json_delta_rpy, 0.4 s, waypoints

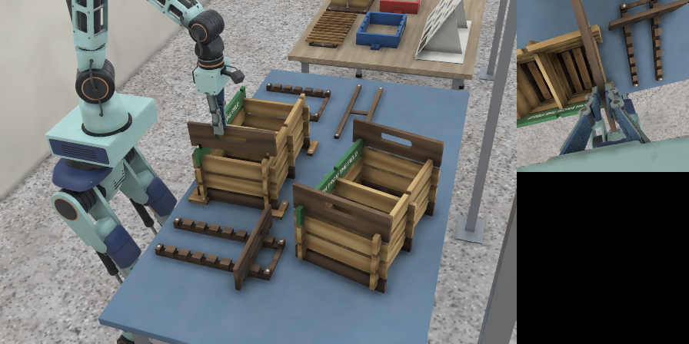R 417 -22 1074, 1 0 -100, 2 -100 0, 11. Base. Camera 1044 -1219 1944, -32 72 -61, 93 35 -7

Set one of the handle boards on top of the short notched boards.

{"arm": {"position": {"x": -2.0, "y": 1.5, "z": -0.9}, "rotation": {"roll": -0.5, "pitch": 1.4, "yaw": 0.0}, "grip": 0.00}}
